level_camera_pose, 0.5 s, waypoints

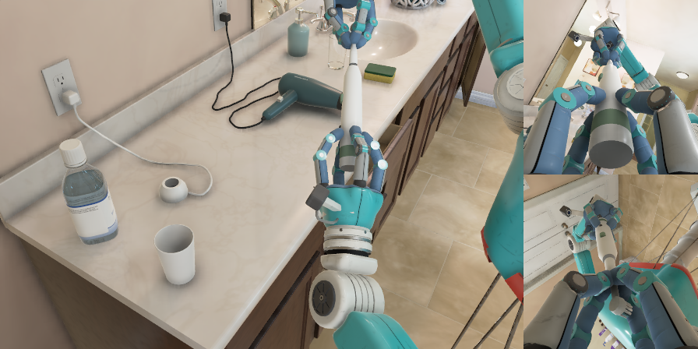R 131 258 629, -1 60 -80, 93 29 21, 0, tips 0 -3 122, 6 0 123, 0 10 123, -6 0 121. L 119 342 493, 9 -54 83, 19 -81 -55, 20, tips 0 15 122, 16 0 122, 0 -19 123, -18 0 122. Camera 691, 0 63 77, 100 1 0
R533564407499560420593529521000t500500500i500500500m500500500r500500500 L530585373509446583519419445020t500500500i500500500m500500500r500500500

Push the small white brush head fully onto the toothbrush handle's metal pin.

R532567403499560420593529521000t500527476i462500460m500461462r535500465 L530584374509445583519419445006t500472479i463500468m500540467r540500467
